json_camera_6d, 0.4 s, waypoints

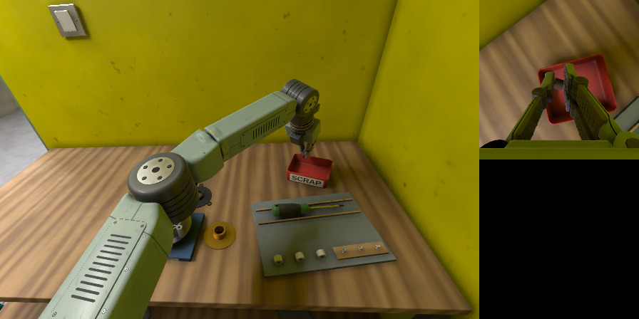R 214 -36 746, 30 44 84, 79 38 -49, 13. Base. Camera 511, -6 -81 -58
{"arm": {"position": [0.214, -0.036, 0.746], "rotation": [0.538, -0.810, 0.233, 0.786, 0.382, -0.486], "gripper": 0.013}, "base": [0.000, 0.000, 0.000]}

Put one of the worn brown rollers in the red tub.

{"arm": {"position": [0.214, -0.032, 0.749], "rotation": [0.538, -0.811, 0.229, 0.785, 0.383, -0.487], "gripper": 0.010}, "base": [0.000, 0.000, 0.000]}
